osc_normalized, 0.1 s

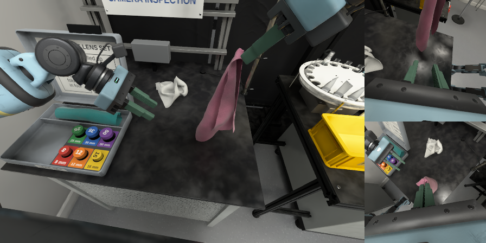R 488 -75 327, 31 44 -84, 80 -60 -2, 2. L 478 136 167, 6 -73 -68, -100 -8 0, 36. Base. Head 8 50. Camera 206 11 457, 64 9 -77, 14 -99 0

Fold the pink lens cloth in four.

[0.002, -0.004, -0.002, -0.033, 0.015, -0.104, 1.00, -0.003, -0.006, -0.004, -0.020, -0.001, 0.007, 0.35, 0.000, 0.000, 0.000, 0.000, 0.000]
